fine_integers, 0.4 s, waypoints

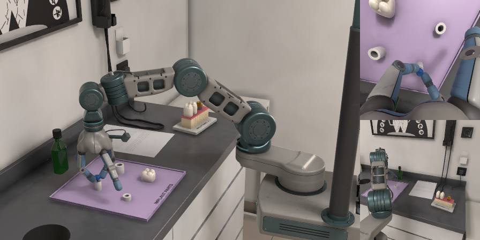R 655 199 56, 0 0 -100, 54 84 0, 13, tips 0 -15 157, 123 0 139, 0 17 157, -123 0 139. Camera -52 1443 837, 30 -87 -39, -95 -33 -1
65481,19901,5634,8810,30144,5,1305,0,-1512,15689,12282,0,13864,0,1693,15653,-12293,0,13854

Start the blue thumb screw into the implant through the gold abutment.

65489,19691,9839,8810,30143,7,0,0,-909,15450,12294,0,13851,0,676,15150,-12304,0,13841
